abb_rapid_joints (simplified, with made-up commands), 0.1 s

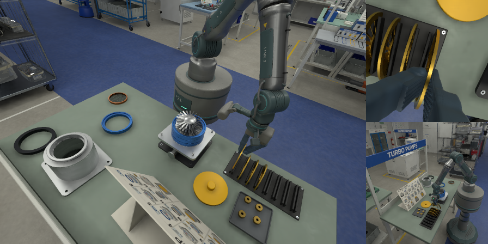R joints -66 35 112 0 33 -127, 239 457 112, 0 -1 -100, 22 -98 1, 3. Torso joints 241. Base. Camera 740 572 647, -53 -49 -69, -74 66 10
MoveAbsJ [-65.6,35.1,112.3,-0.4,32.9,-126.8], v10, fine, tool0;
g_MoveTo 2.9;
Set_torso [240.9];
Set_base [0.0,0.0,0.0];

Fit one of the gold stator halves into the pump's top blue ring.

MoveAbsJ [-65.8,33.8,107.9,-4.3,44.5,-124.7], v300, fine, tool0;
g_MoveTo 0.0;
Set_base [0.1,0.0,0.0];
